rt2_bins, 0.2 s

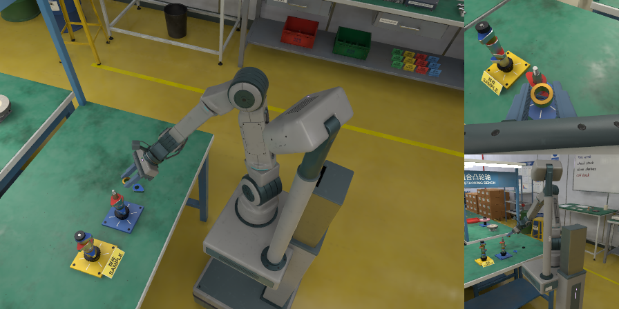R 487 197 210, 47 63 -62, 79 -61 -1, 30. Base. Camera -97 639 1221, 25 -57 -79, -88 -46 6

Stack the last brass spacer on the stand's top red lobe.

0 128 136 132 128 128 129 209 128 128 128
